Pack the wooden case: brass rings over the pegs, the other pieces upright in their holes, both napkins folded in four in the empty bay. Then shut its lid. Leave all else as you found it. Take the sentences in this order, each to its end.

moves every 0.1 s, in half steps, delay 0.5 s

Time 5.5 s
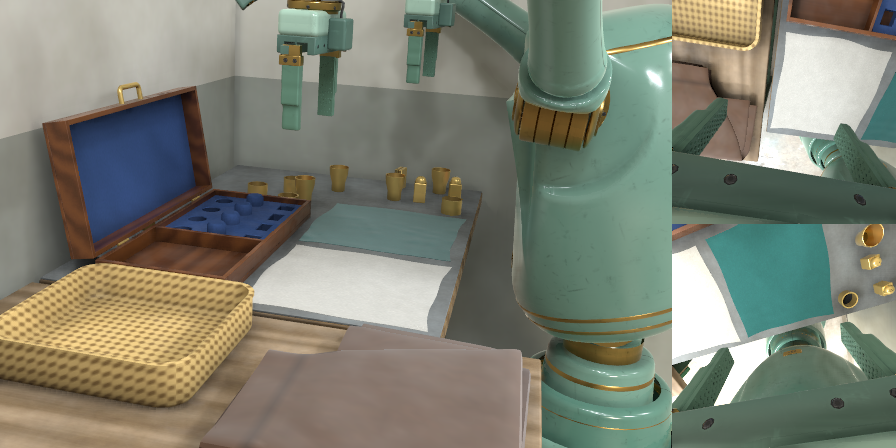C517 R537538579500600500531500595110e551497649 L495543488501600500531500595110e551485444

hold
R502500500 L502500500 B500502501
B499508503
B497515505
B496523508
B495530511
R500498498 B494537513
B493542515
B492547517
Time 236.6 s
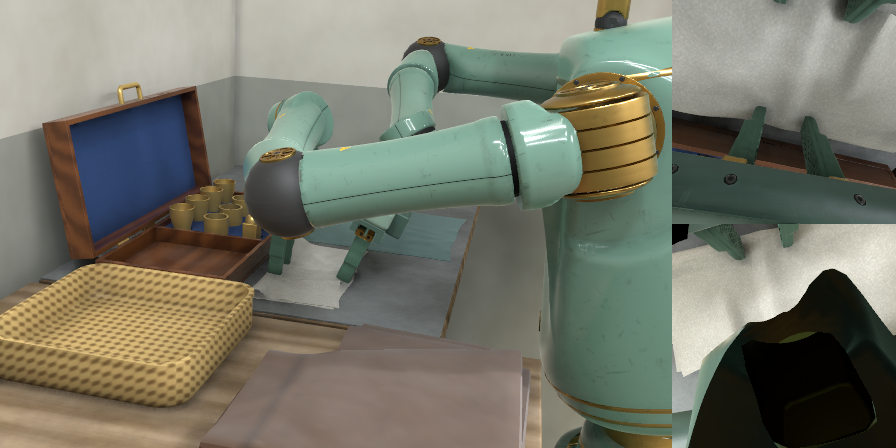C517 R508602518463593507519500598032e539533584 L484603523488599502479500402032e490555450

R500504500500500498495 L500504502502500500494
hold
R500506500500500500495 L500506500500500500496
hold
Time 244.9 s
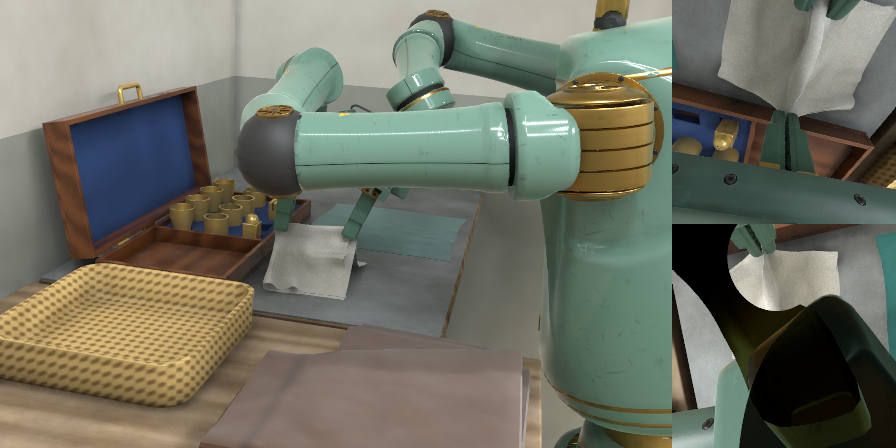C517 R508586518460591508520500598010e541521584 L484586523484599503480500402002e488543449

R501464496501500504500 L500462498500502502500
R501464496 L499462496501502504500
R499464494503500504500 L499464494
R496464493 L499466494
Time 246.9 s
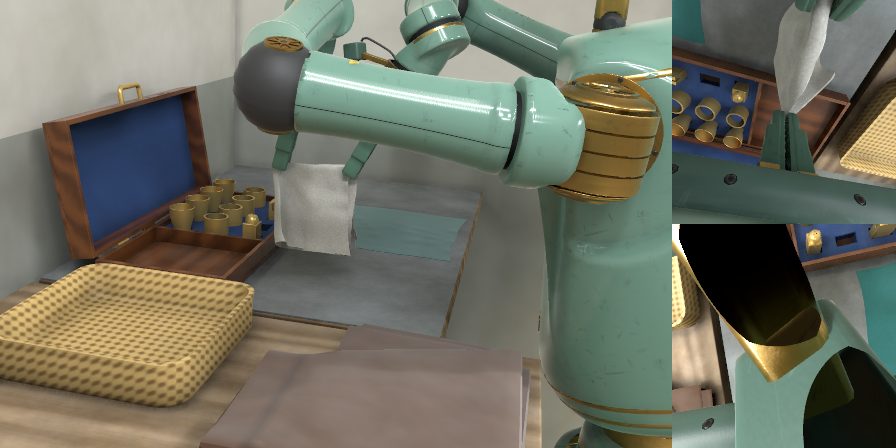C517 R508564515454588510521500598010e544507581 L483565520478597505479500402002e487527447

R495498497 L495498497
R489498496 L489498496
R482498494498502502500 L482498494498500502500
R478496492 L476496491
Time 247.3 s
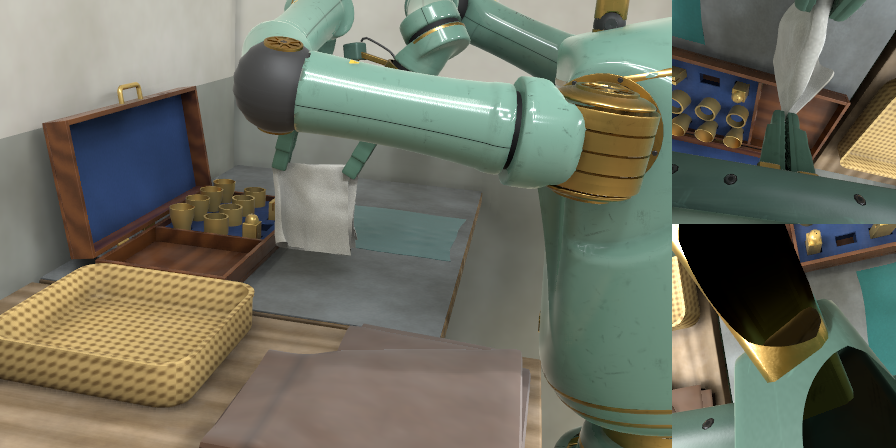C517 R508564515454588510521500598010e544507581 L483565520478597505479500402002e487527447

R471494490499500504500 L469494488498500502500
R465494487499500504500 L465494487499502504500
R456494485499500504500 L456494485
R452494484499502504500 L449494482497500505500
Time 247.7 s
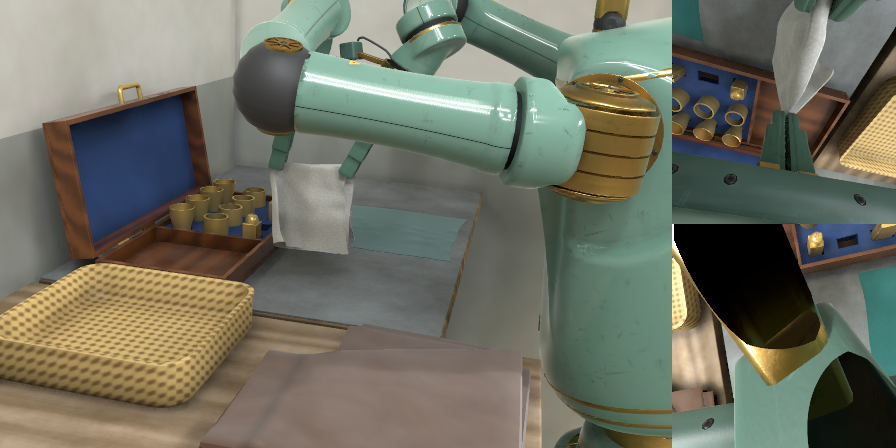C517 R505564515454588510521500598010e543508580 L481565519478597505479500402002e487527446

R447494483497502507500 L447494481497500505500
R447494483497500507500 L449496482497502507500e499518494
R448494484497500507500e487516476 L447498483499502506500
R448496484 L447500483499500506500
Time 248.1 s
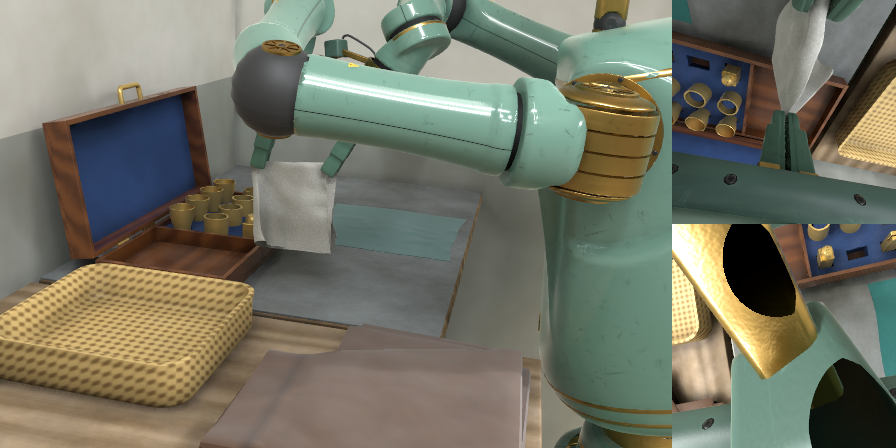C517 R498563512452587509522501598010e542508577 L473564517476597504478498402002e487528445

R448498484499502504500 L447498483499500506500
R450498484499502506500 L448500484
R450498484499500506500 L448500484499500504500
R448500484499500506500 L448502484499500506500
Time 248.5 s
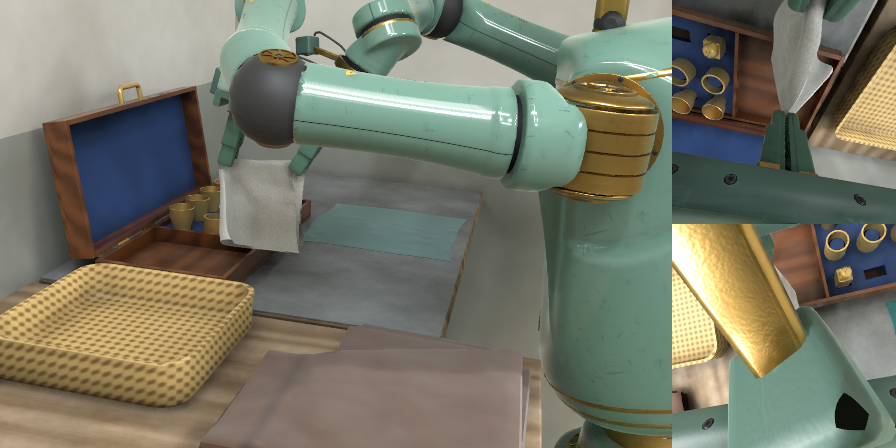C517 R487562509449586509522503597010e539510572 L462563513473596502477496403002e487531443

R448500484 L450500484499502506500
R450500484499500504500 L449502482499502506500
R450500484499502506500 L449502482
R450504484497502507500 L452508484499502504500
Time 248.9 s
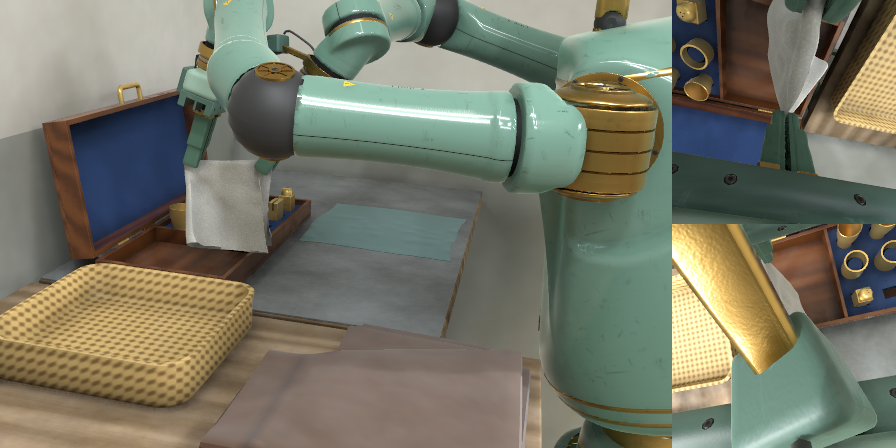C517 R476562506447584509523505597010e537513566 L451563510470595502477495403002e487533443

R460512484499500504500 L460514486499500504500
R471518488 L471520488499500504500
R483520489 L482520492
R491516494 L488516492
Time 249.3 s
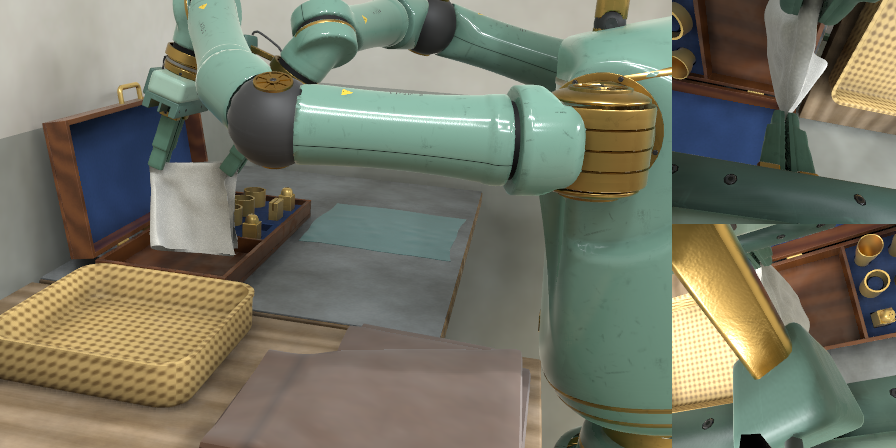C517 R464563503445583509524506597010e535516558 L440563507467594502477494403002e487536444

R497510496
L500502498
R502498500
hold
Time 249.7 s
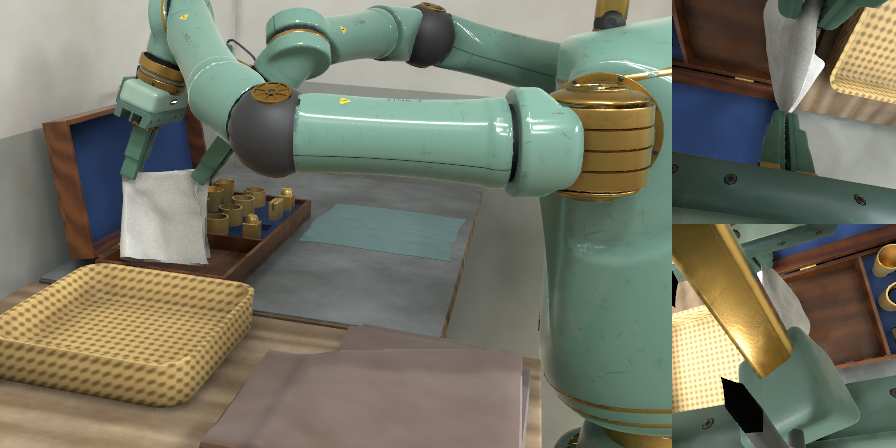C517 R457566500444582508524507597010e533520552 L433567504466594501476493403002e487538444

hold
hold
hold
hold
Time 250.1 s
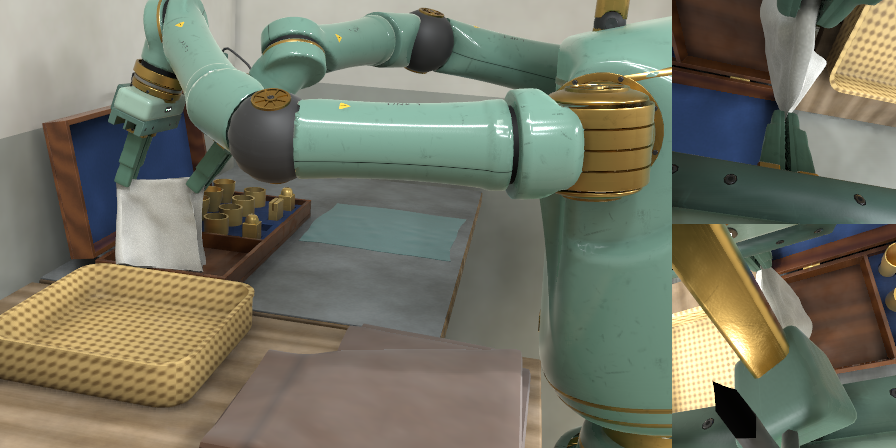C517 R457568500443582508524507597010e533521552 L432568504465594501476493403002e487539444

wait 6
R502498498498500498500 L502498500500500498500
R502498498497500496500 L502498500497500496500
R502500498497500495500 L500500500497500496500
R504500499497500495500 L500500498497500495500
R504500497497498495500 L502500498496500493500
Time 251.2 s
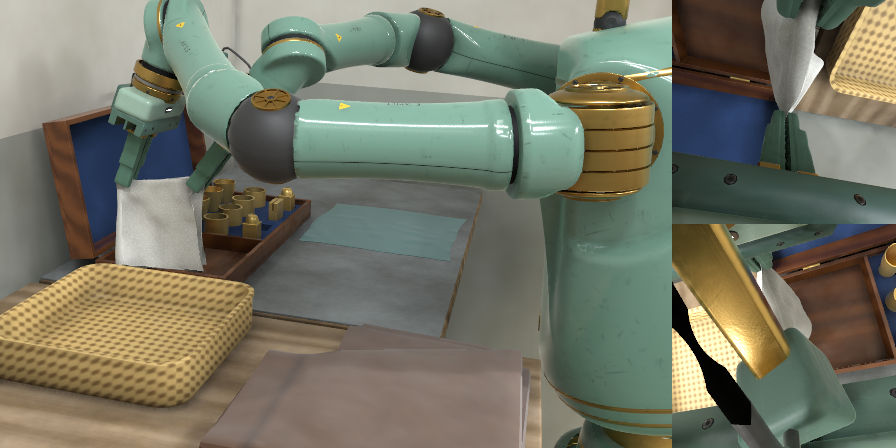C517 R457568500443582508524507597010e533521552 L432568504465594501476493403002e487539444

R502498498496498493500 L502498498496498493500
R502498498496498491500 L500500498496498493500
R504500497496500491500 L500500498496500493500
R503500495494500491500 L502500498494500491500
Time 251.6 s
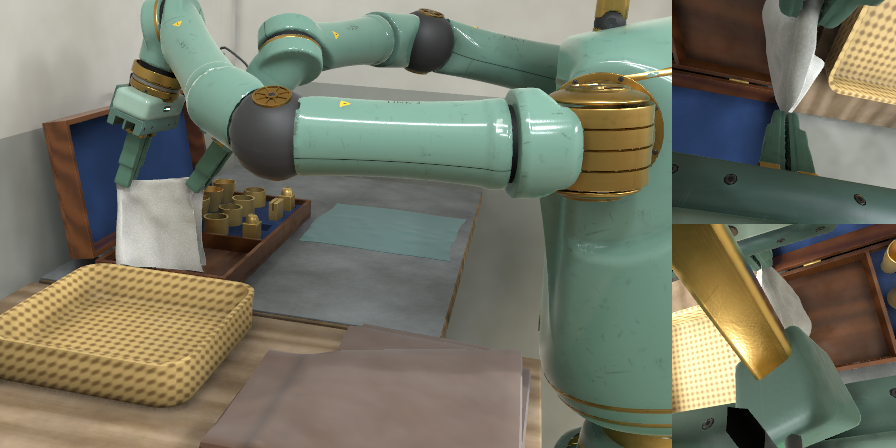C517 R457568499446584506524508597009e533521551 L432568504468595500476492403002e487538446

R504500497494500491500 L502498498494500491500
R504500497496498491500 L500500498494498493500
R502500498496498491500 L500500498497498495500
R502498498496500493500 L500500498497500495500
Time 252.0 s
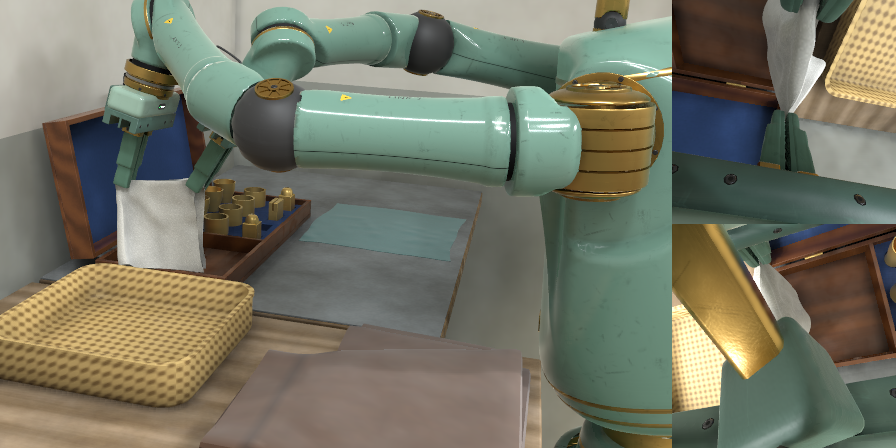C517 R457568499451587503524509597009e533522550 L432569503474597497477491403002e487537449

R504498497497500495500 L502498500497500496500
L502498500497500496500
hold
hold
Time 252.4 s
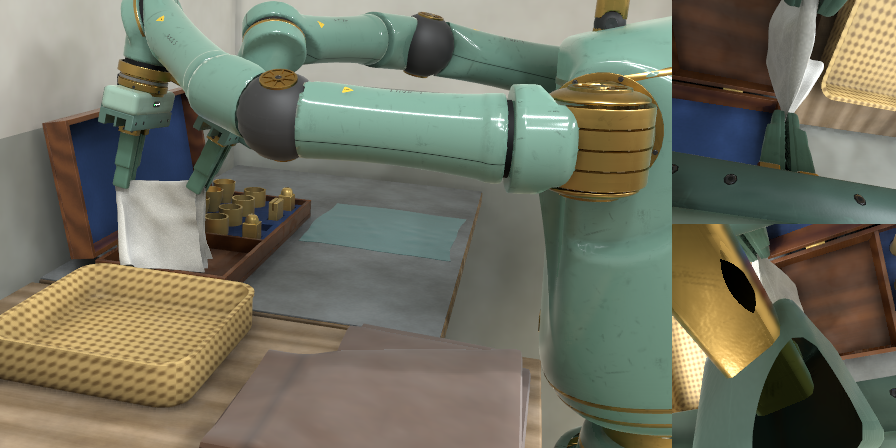C517 R457568498457590500524511596009e533522549 L432569503480598493477488403002e488535453

hold
hold
hold
hold
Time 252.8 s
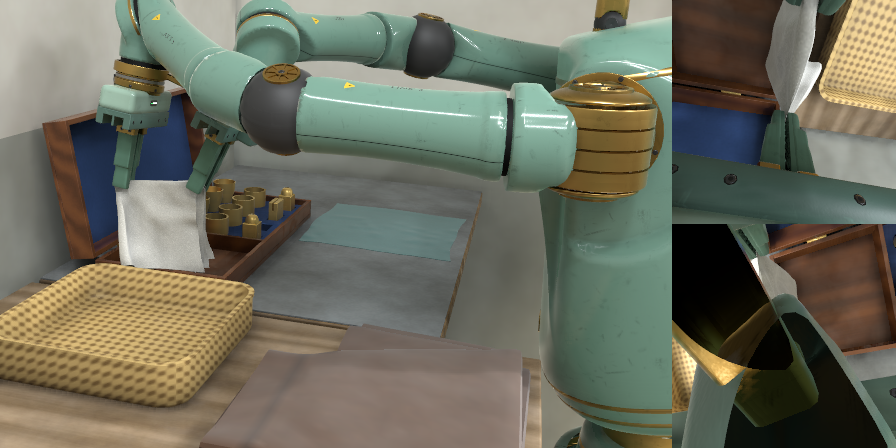C517 R457568498459591499524512596009e533522548 L432569503483598492476488404002e488534456

hold
R502502500 L500502500
R502506502 L500506500
R502510502 L502512502
R502514502 L502514502
R503518504 L503518504
R503520505 L501520506
R505520513498500500500 L503522514498500502500
R508520519496500501500e497520533 L506520519
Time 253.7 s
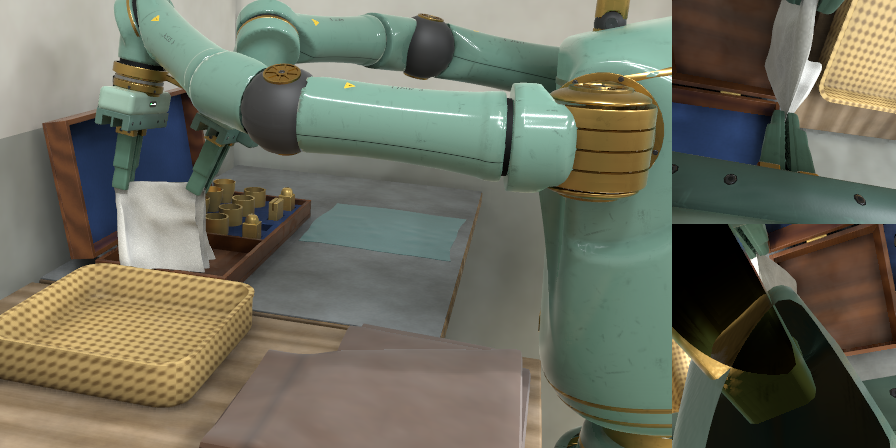C517 R457569498459591499524512596009e533523548 L432570503483598492477488404002e488535455

R509518525 L507518525496500503500
R510516527498500500500 L508516527
R510514527498500500500 L508516527
R510514527498500502500 L508514527498500502500
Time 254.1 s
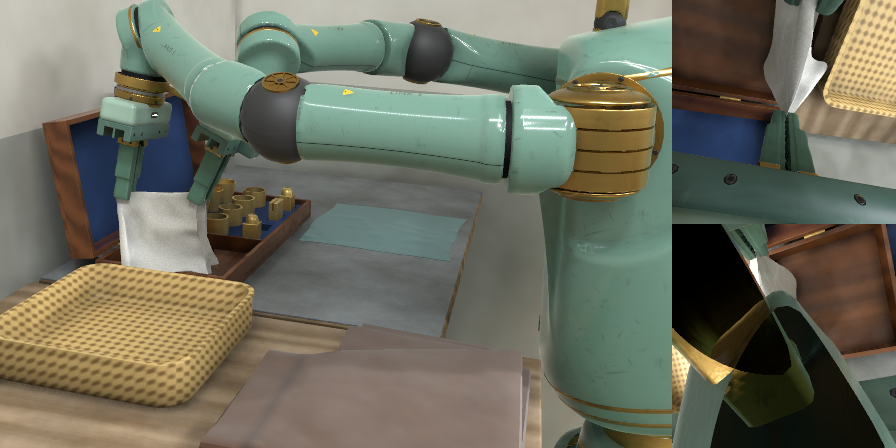C517 R457573499459591499524512596009e532525551 L432574504482598492477488404002e489537456

R508514527498500502500 L508514527499500504500
R508516529498500502500 L508514527499502504500
R508516527498500502500 L507516525499502504500
R509518525499500504500 L507518525499500504500
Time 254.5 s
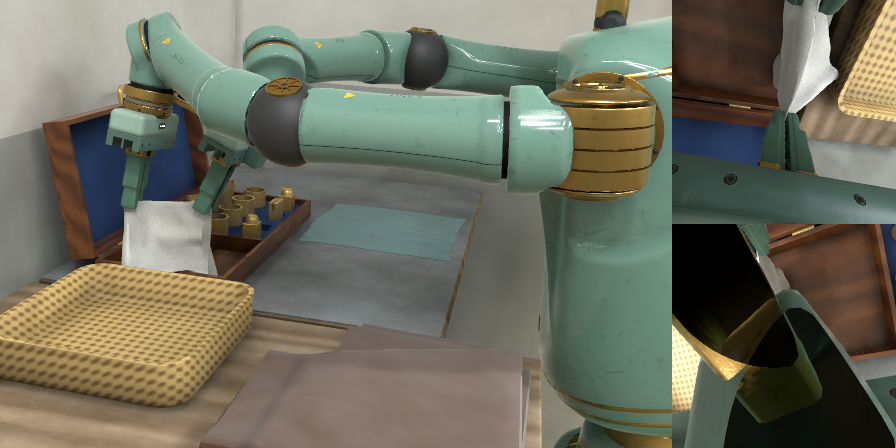C517 R459577504458591497524514596009e533528559 L433578509481598490477485404002e490538461

R509518525501502504500 L507520525499500506500
R509518525501502504500 L507520525499502506500
R507518523499502504500 L505518523499502506500
R509520523499500504500 L505518523501500506500
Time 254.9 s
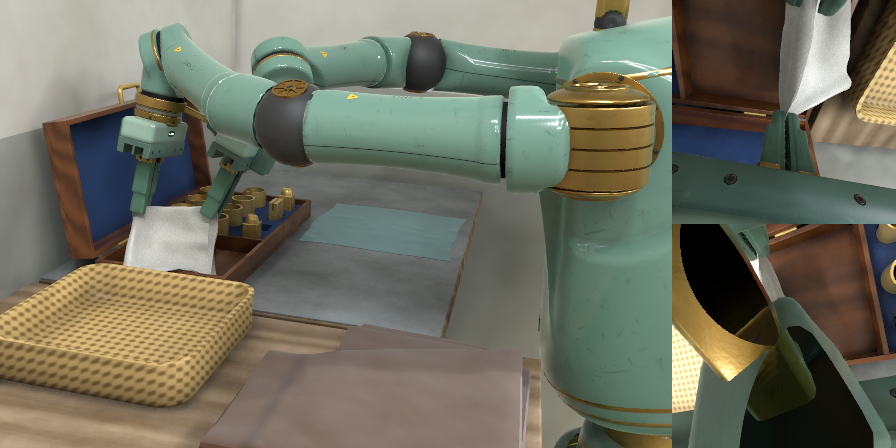C517 R460581510457590496524516596009e534531566 L435581515479597489476484404002e492540466

R509522523501500504500 L505520523501500506500
R508522521501500504500 L506522521501502506500
R506522519501500506500 L506524519501502506500
R508522521 L504524520501502506500
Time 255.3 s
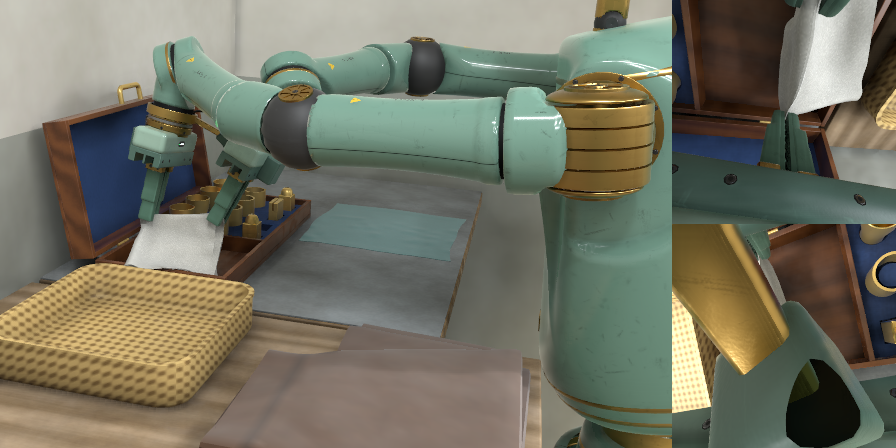C517 R461585515454589496524517596009e535533573 L436585520476596488477483404002e493542470

R508524521501502504500 L504524520501500506500
R506522519501502504500 L504524520501500506500
R508520517501500504500 L504522518501500506500
R507516515 L503518514
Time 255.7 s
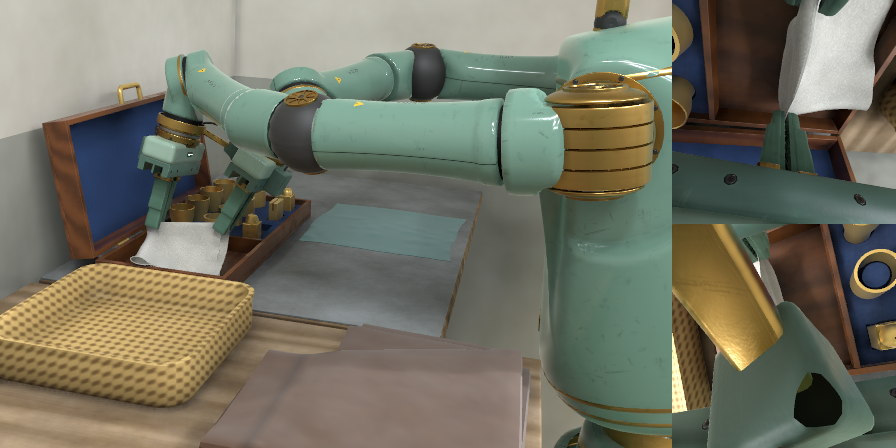C517 R463589520451587496524518596009e537536578 L437590525473596489477483404002e495544472

R506514511502500502500 L502514510
R506510507 L502510510500502502500
hold
hold
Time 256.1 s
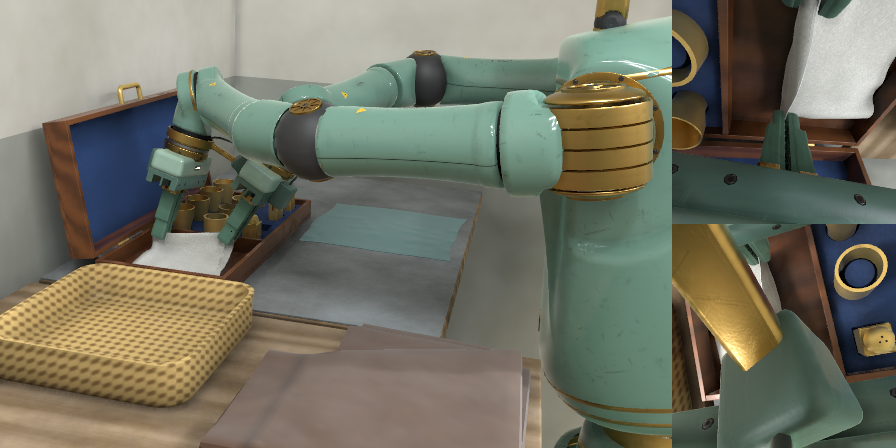C517 R463594524448585497524518595009e538539582 L438595529470595490477482404002e497546476

hold
hold
hold
hold
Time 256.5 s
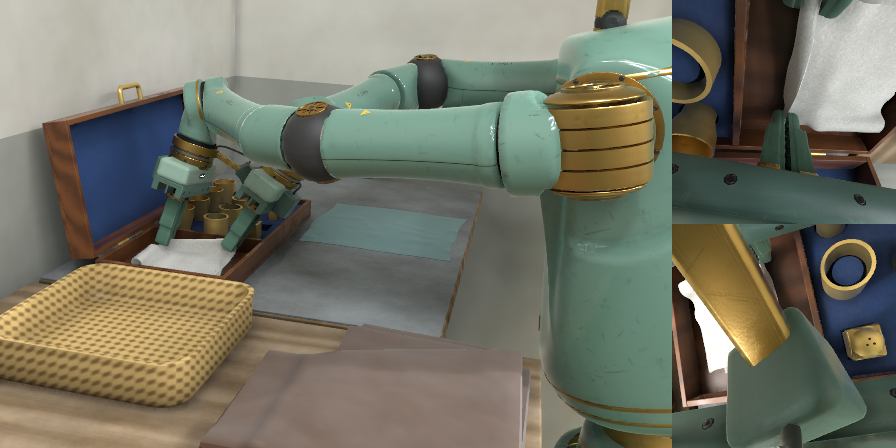C517 R464597526447584498523517596009e539540583 L438597531468594490477482404002e498547478

hold
hold
hold
R502496502500500500510 L500502502502500502510
R501496504500500500517 L503500504502500502518
R501494504 L503498504500500500500
R501492504 L503494504
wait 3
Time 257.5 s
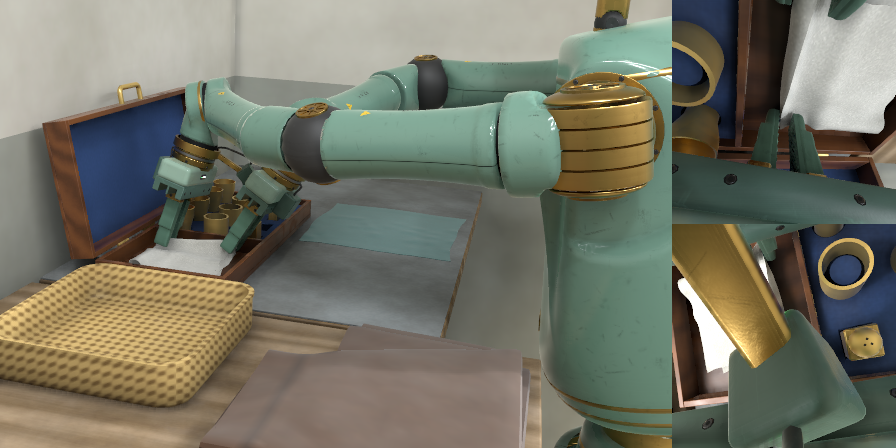C517 R464597527446584498523517596026e539540583 L439598532467594491477482404020e498547477

hold
hold
R502490500 L502490500502500500500
R504482501502500500500e500496502 L504482501
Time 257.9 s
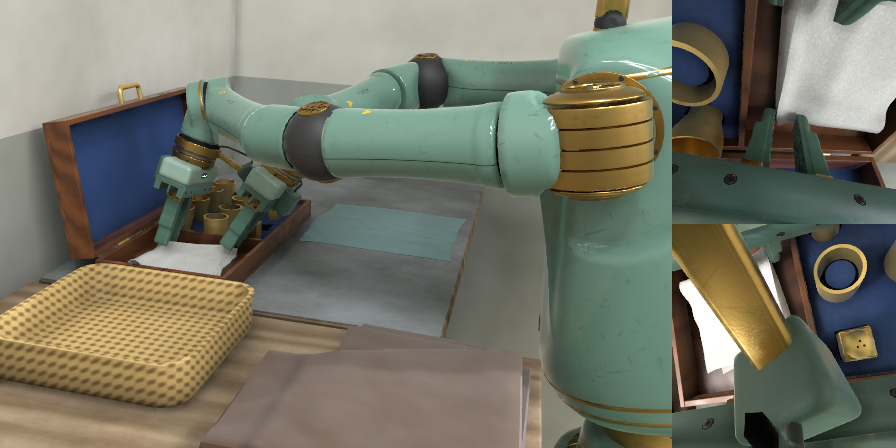C517 R464597527447585498523517596026e540539584 L439597532468594490477482404020e498547478

R506472501504500499500 L504470501504500499500
R509466502504500499503 L507464503504500499504
R512460499506500499500 L512460499506500499500
R516460501505500497500 L518460500506500499507
R520462498505500497500 L520462498507500496500
R522464497505500497504 L522464499507500496500
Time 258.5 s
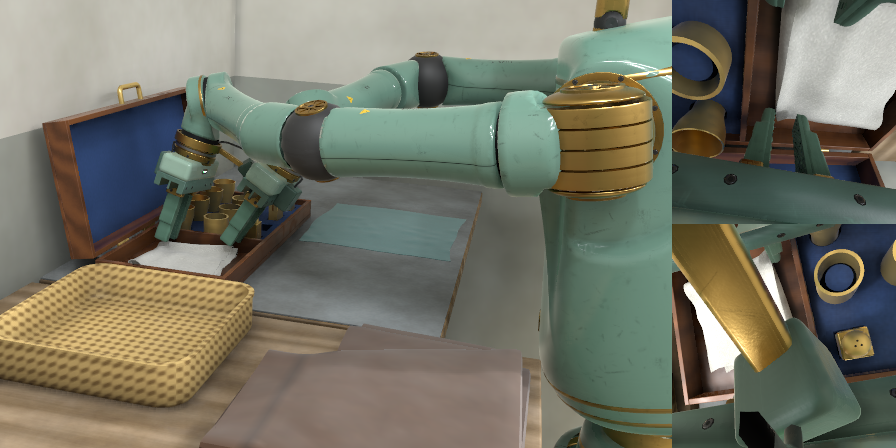C517 R465594528447585499524516596026e540538584 L439594532468594492477484404020e497546477

R522468497507500496500 L522468497505498497500
R520474496505500497500 L520472496504498497503
R516480497504500497500 L514478497504500497500e493488487
R512486498 L510484500e494488489
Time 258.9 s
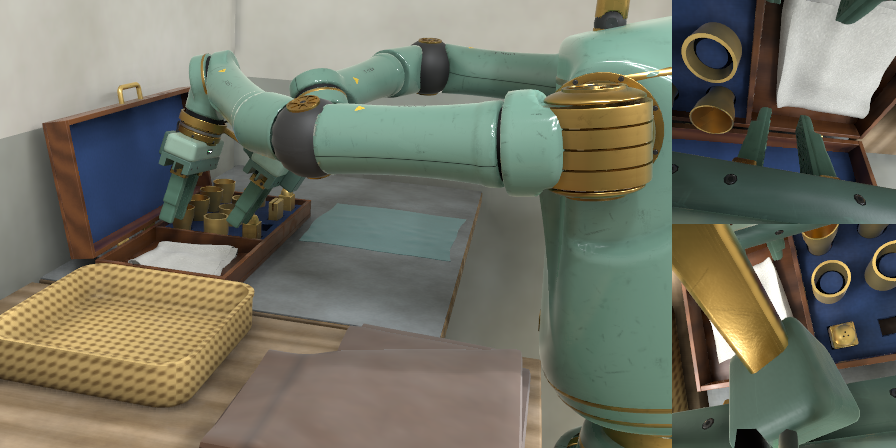C517 R468586528448585502524512596029e540532584 L442586532469595496476488404027e495544472

R506492499502500500500 L506492499
hold
hold
R502498500
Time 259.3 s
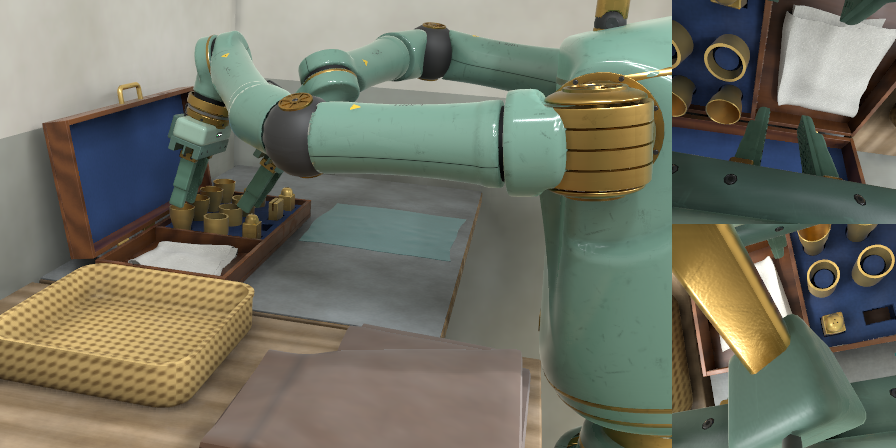C517 R472580527450586505524508597033e540526584 L446581532471596499477492403030e493543468

R504498501500502500500 L504498501
R515498513500506498500 L509498502502494498500
R531498528499512494503 L516496501503488495503
R547496547498520492500 L527494502507480492500
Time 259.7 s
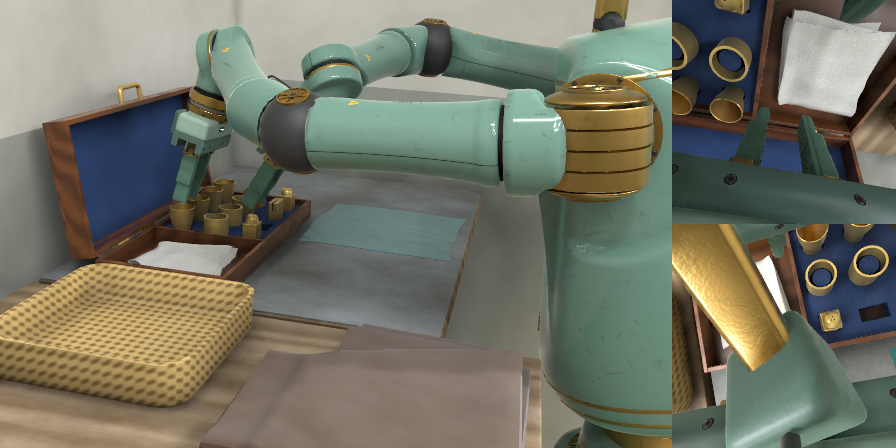C517 R472579527450586506524507597033e540525584 L447580532471596499476492403030e492542467

R561496559500528490500 L534492505508474490500
R569496567499530488500 L538492504508472488500
R572496569499532486500 L540492506507470486500
R574496570499534486500e539488549 L540492506507470486500
R574496570499534486500e541494549 L540492508507470486503
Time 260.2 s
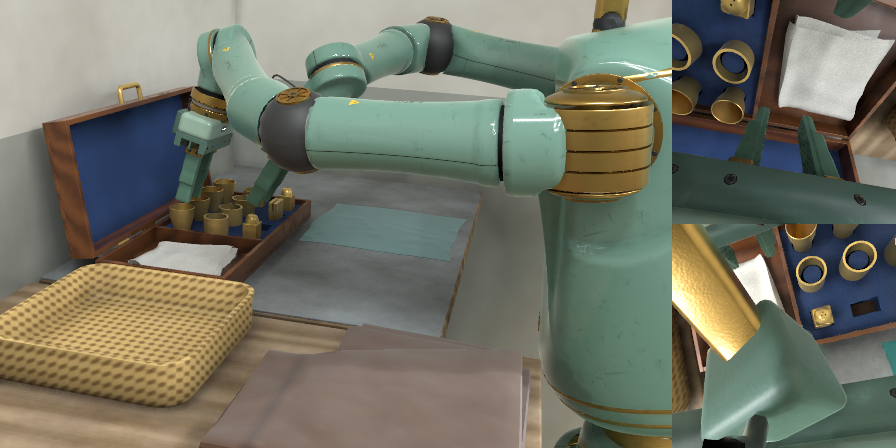C517 R476579531453588508530507595036e543524588 L449580532474596499482495402033e492541467

R573498573499532488503 L542494507508468488500
R570500571499534488500 L543498509506468489500
R559502565496534489500 L550500514504470491500
R547504558492534491500 L557500519503470493500
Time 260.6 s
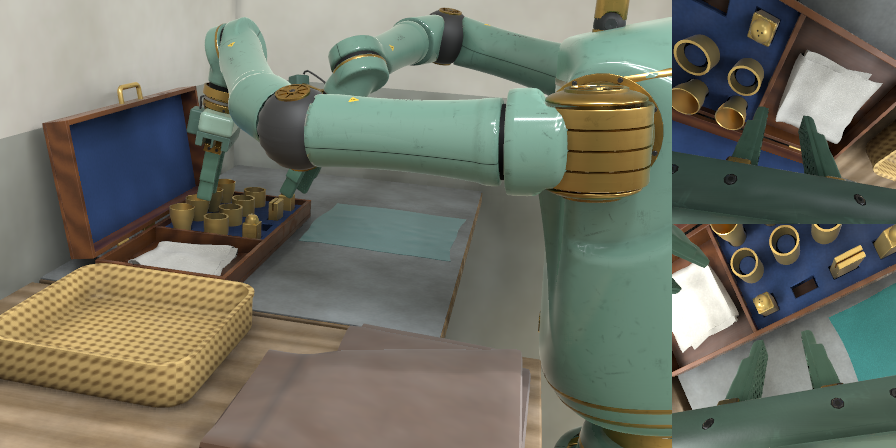C517 R490578545462591517550505586036e550520598 L457578533482598501502501400033e492540466

R540508553491532494500 L560504522501468496500
R538508553491532494500 L560508524499468494503
R536510554489534494500 L562510524499470494500
R536510554489534496500 L563508526501470496500
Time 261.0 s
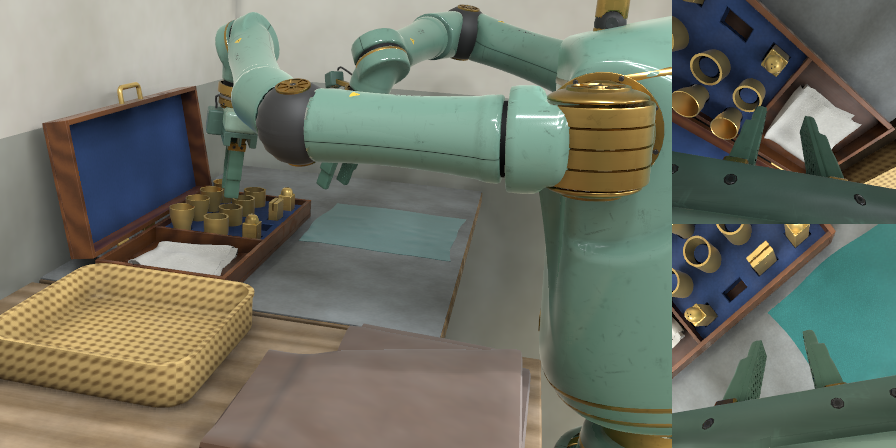C517 R505578559475594523569501572039e560520608 L465578535489599502525505403036e491539466

R536510554491534496500 L563508526501468496500
R535508552491532496500 L560508524501468494500
R535508552491532494500 L562510524499468494500
R536508554489534494503 L563510526499468496500
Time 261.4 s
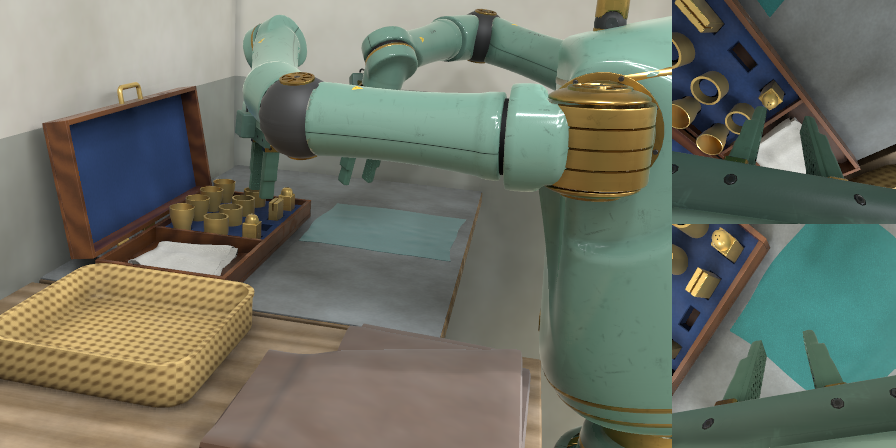C517 R513580571484597521584502554039e569522616 L478580539492600501546504412039e493537469

R538510553489534496500 L563510526501470496503
R535510552491532496500 L560510524501470496500
R533512548491532496500 L558512523501470496500
R530516545491532496500 L558516523501470496500
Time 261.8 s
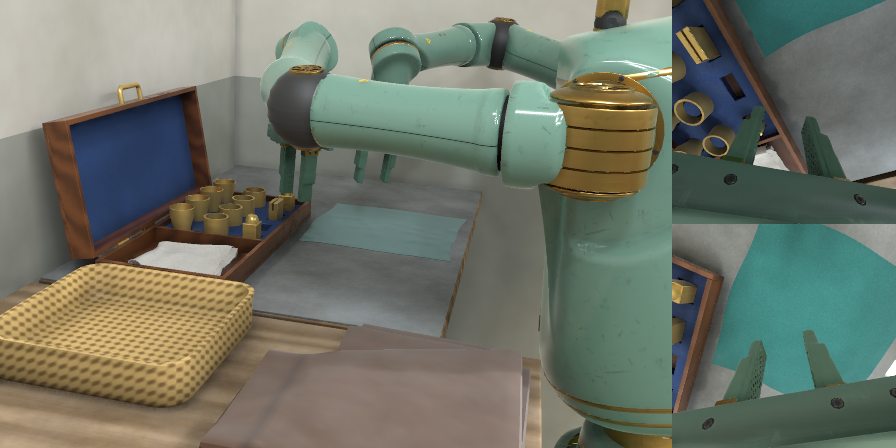C517 R520582582491598516595503533039e580526622 L490582544495600500566503425039e495535473

R529526541491532496500 L559524520499468496500
R528534535491532498500 L559534518499468496500
R522538526494528499500 L552540516500470498500
R516538517494524501500 L543542511500474500500
